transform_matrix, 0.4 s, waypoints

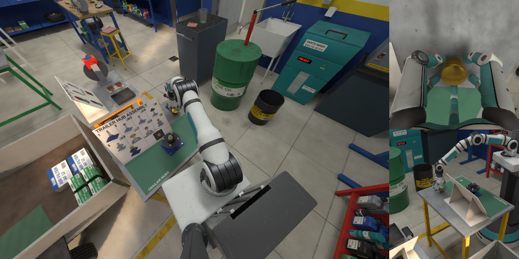R 741 -101 29, 0 1 -100, -59 -81 0, 67, tips 0 -41 147, 39 -13 147, 25 33 147, -25 33 147, -40 -13 147. Base. Camera 4 150 894, 46 -29 -84, -52 -85 0
matrix: 0.808 -0.589 -0.001 0.741 -0.589 -0.808 0.006 -0.101 -0.004 -0.004 -1.000 0.029; gripper: 0.067; thumb: 0.000 -0.041 0.147; index: 0.039 -0.013 0.147; middle: 0.025 0.033 0.147; ring: -0.025 0.033 0.147; little: -0.040 -0.013 0.147
base: 0.000 0.000 0.000

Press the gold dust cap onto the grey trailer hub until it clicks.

matrix: 0.808 -0.589 0.001 0.741 -0.589 -0.808 0.005 -0.101 -0.002 -0.005 -1.000 0.027; gripper: 0.055; thumb: 0.000 -0.034 0.147; index: 0.032 -0.010 0.147; middle: 0.020 0.028 0.147; ring: -0.019 0.027 0.147; little: -0.033 -0.010 0.147
